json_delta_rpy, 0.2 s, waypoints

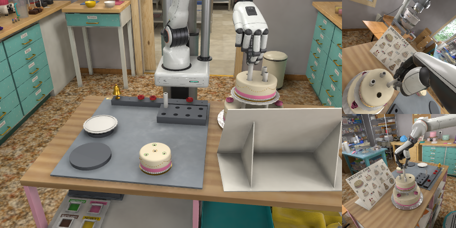R 633 335 287, -2 -3 -100, 96 29 -3, 7, tips 21 51 177, 33 80 178, 9 78 178, -14 61 80, -31 59 72. Base. Camera 1763 181 694, -86 -11 -50, -12 99 -2

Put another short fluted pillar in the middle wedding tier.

{"arm": {"position": {"x": -0.5, "y": -0.6, "z": -4.7}, "rotation": {"roll": 0.0, "pitch": -0.1, "yaw": 0.0}, "grip": 0.00, "thumb": {"thumb_x": 0.2, "thumb_y": 9.0, "thumb_z": -2.4}, "index": {"index_x": -0.9, "index_y": -4.5, "index_z": -0.8}, "middle": {"middle_x": -0.3, "middle_y": -4.8, "middle_z": -2.1}, "ring": {"ring_x": -0.6, "ring_y": -0.3, "ring_z": 0.6}, "little": {"little_x": 0.5, "little_y": 0.0, "little_z": 0.0}}, "base": {"forward": 0.6, "left": 0.5, "turn_left": 0.0}}
